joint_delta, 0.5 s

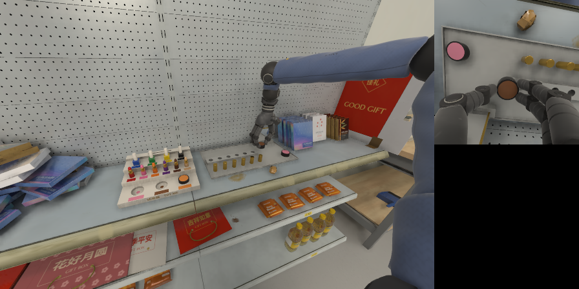R joints 139 51 -138 97 -79 29 31, 746 -492 80, 0 3 -100, -9 100 3, 37, tips 0 -30 176, 15 30 178, -15 29 178. Torso joints 528. Base. Head -18 28. Camera 142 -36 452, 84 -27 -47, -31 -95 0

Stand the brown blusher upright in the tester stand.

R485459568592525512653485t500508498i500493498m500494499 B500500500
